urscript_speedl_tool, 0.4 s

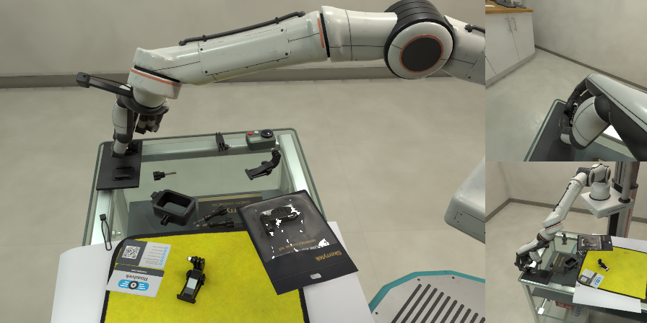R -270 645 785, -36 93 -11, -14 7 99, 9, tips 25 45 155, 25 85 157, 9 64 89, -14 60 80, -31 60 72. Camera 1565, 0 66 75, 100 0 0

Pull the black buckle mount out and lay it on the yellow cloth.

speedl(in_tool([-0.023, 0.001, -0.010, 0.00, 0.00, 0.00]), a=5)
rq_move(255)
set_thumb([0.000, 0.000, 0.000])
set_index([0.000, 0.000, 0.000])
set_middle([0.000, 0.000, 0.000])
set_ring([0.000, 0.000, 0.000])
set_little([0.000, 0.000, 0.000])
